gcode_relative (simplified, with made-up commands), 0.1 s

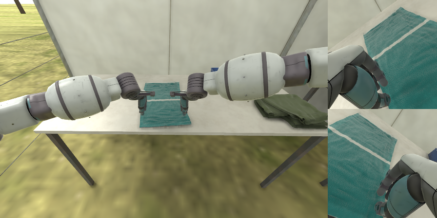R 817 -115 74, 0 -1 -100, 100 -2 0, 14, tips 22 42 152, 30 75 154, 6 77 154. L 824 123 71, 0 0 -100, -100 1 0, 17, tips 22 -40 153, 30 -77 155, 6 -77 154. Base. Head 0 39. Camera 235 0 557, 78 0 -63, 0 -100 0

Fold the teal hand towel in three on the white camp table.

T1 G91 G1 X2.6 Y-1.0 Z-5.8 A0.0 B0.0 C0.0 S5.6
T1 M100 (middle) 0.0 -1.3 -0.3
T2 G91 G1 X-2.8 Y-2.9 Z-5.4 A-0.1 B0.1 C0.1 S15.7
